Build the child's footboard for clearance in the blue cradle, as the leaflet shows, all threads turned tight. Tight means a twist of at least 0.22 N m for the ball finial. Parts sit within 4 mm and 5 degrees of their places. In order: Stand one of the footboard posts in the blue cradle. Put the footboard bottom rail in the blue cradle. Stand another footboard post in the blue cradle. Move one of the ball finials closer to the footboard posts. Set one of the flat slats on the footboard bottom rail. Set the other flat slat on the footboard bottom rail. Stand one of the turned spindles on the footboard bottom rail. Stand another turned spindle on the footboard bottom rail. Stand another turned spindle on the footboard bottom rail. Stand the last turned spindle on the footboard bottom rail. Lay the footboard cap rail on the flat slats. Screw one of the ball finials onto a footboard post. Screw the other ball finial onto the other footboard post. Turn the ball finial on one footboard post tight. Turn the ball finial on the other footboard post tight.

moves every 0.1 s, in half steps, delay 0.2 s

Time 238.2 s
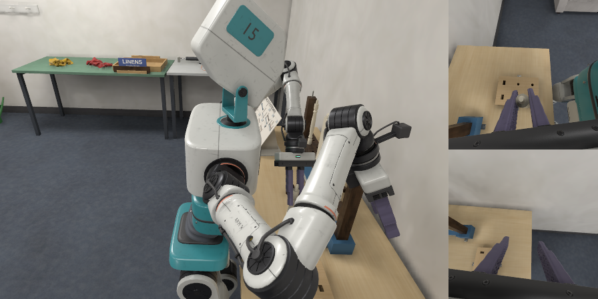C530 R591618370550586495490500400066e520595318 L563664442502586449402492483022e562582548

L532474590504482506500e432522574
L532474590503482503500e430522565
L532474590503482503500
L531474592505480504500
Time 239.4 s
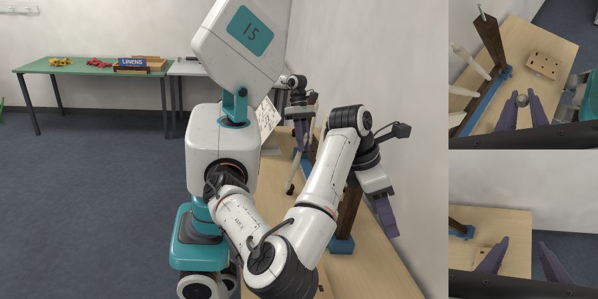C530 R591618370550587495490500400066e520595318 L582646502515589456419485443022e522603585

L530476593506476500500
L533476597506476500500
L534478599506474500500
L537480598507474498500
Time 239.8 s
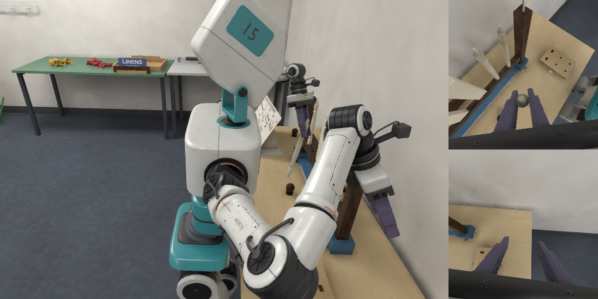C530 R591618370550587495490500400066e520595318 L589640523522590462430487429022e516607587

L538482594505474498500e496494499
L540484595505474498500e498492499
L542486596506472496500e503494499
L545492593506472496500e507494498
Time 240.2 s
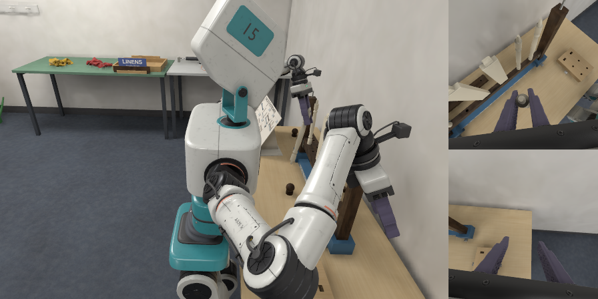C530 R591618370550586495490500400066e520595318 L596635544528591470445489417022e514608587

L550496592506474496500e512486496
L554500592507474494500
L557504591507472494500
L559508590505472493500
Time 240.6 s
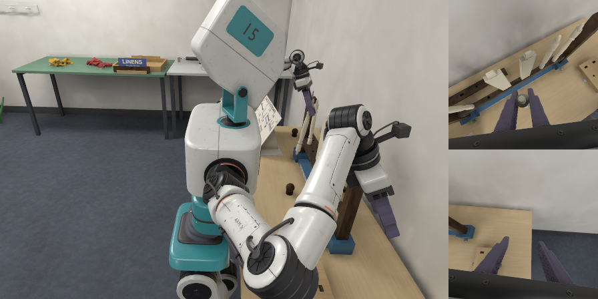C530 R591618370550586495490500400066e520595318 L606633564536591478462493408022e515606587

L561512586506472491500
L563518580506474491500
L561524575506476491500
L554530564505480493500
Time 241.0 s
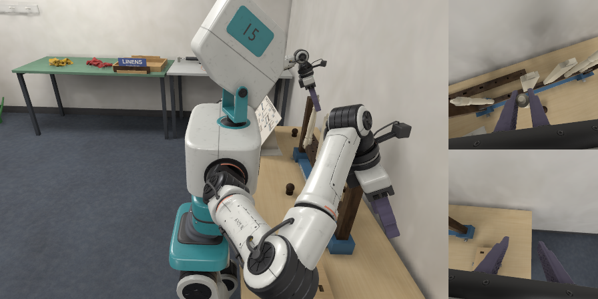C530 R591618370550586495490500400066e520595318 L618635584543589489481497402022e520603586

L546534552503484493500
L530530533502488494500
L516522515
L507514505
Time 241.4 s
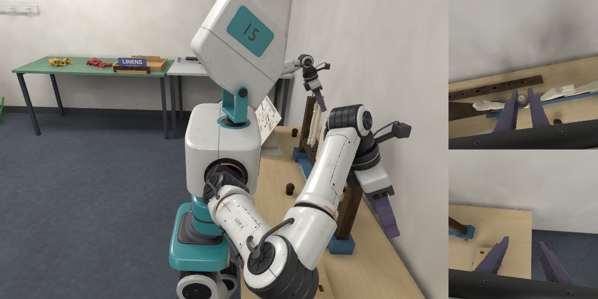C530 R591618370550586495490500400066e520595318 L630641598549587497495499400022e526602584

L502508501
hold
hold
L500500500
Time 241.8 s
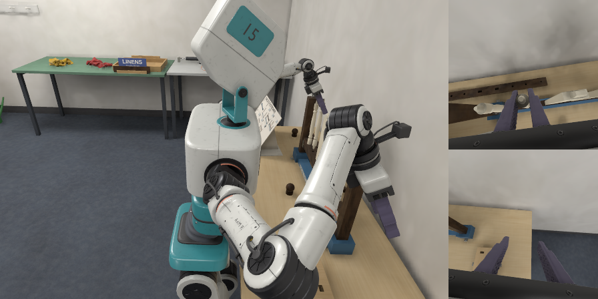C530 R591618370550587495490500400066e520595318 L632645600550587499498500400022e527603584

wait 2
L500504500
L500506500
L500508500501498498500
L500510500
L498510499
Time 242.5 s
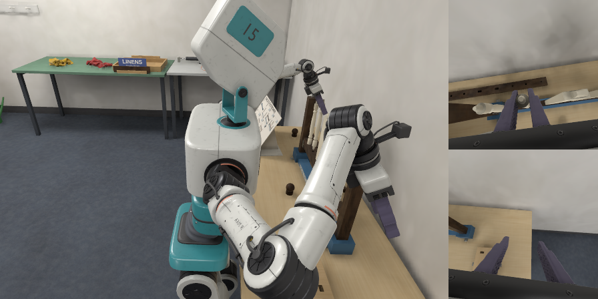C530 R591618370550587495490500400066e520595318 L632646600550587499498500400022e527603584

L500510500
L500512500
L500510500
L500510500
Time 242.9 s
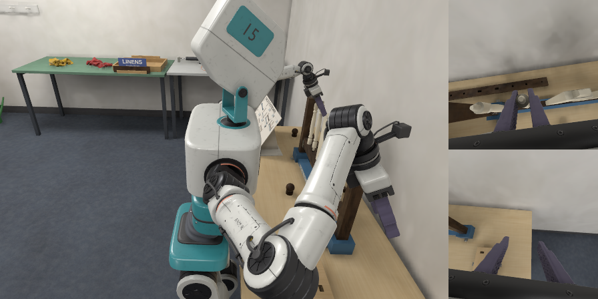C530 R591618370550587495490500400066e520595318 L632648600551586500499501400022e526604584

L500510500
L500510500
L500510500
L500510500
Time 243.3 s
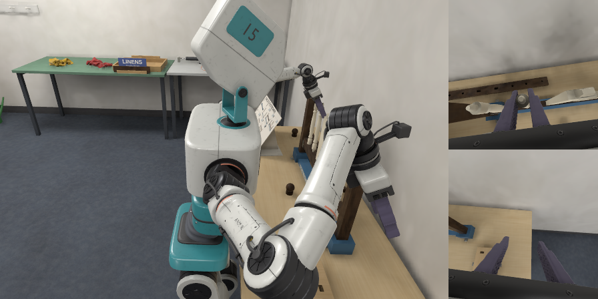C530 R591618370550587495490500400066e520595318 L632650600550586500499500400022e526605585

L500510500
L500510500
L500510500
L500508500
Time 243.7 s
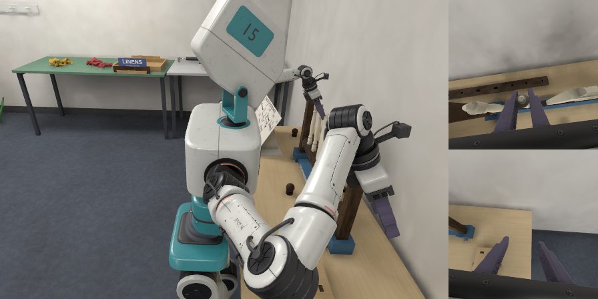C530 R591618370550587495490500400066e520595318 L632653600550586500499500400022e525606585

L500508500
hold
hold
hold
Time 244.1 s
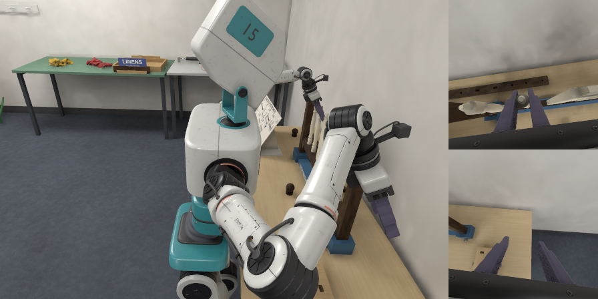C530 R591618370550586495490500400066e520595318 L632654600551586500499501400022e525606585

L500502500
hold
hold
hold
L500500500
hold
hold
hold
L500500500500500500519
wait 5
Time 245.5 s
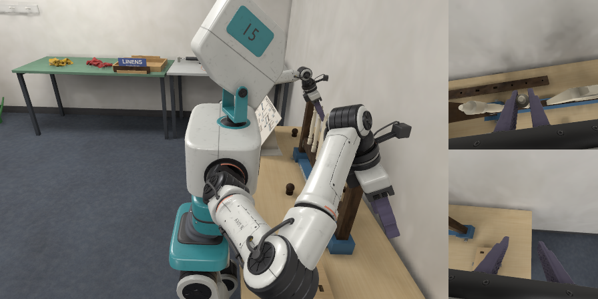C530 R591618370550587495490500400066e520595318 L632654600551586500499501400025e525606585

L500498500
L494490500
L485478500
L472458500
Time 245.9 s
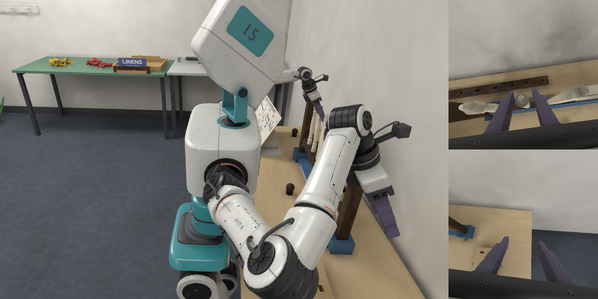C530 R591618370550587495490500400066e520595318 L632654600551586500499501400041e525606585

L464440499
L459436488
L459442478
L461450457
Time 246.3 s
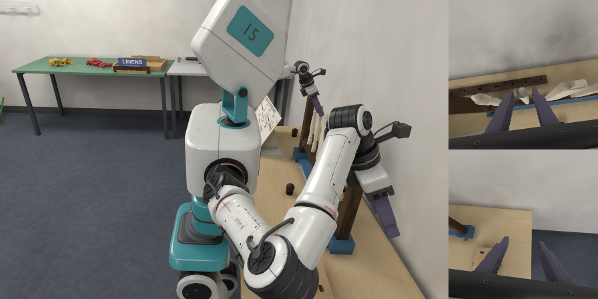C530 R591618370550587495490500400066e520595318 L626645600551586500499501400041e521607586

L462460438
L463468430
L465472424
L466476422497500501500
